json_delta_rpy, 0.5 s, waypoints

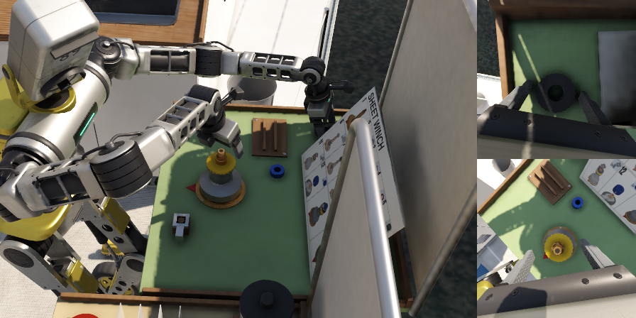R 392 118 171, 11 33 -94, 95 -31 0, 90. L 634 399 20, 34 -2 -94, -6 -100 0, 92. Base. Camera 637 -815 1184, -14 66 -74, 97 25 3

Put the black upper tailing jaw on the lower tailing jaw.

{"right": {"position": {"x": -0.1, "y": 0.0, "z": 9.1}, "rotation": {"roll": 0.0, "pitch": 0.1, "yaw": 0.0}}, "left": {"position": {"x": -0.3, "y": 0.1, "z": -0.3}}, "base": {"forward": -0.2, "left": 0.0, "turn_left": 0.0}}
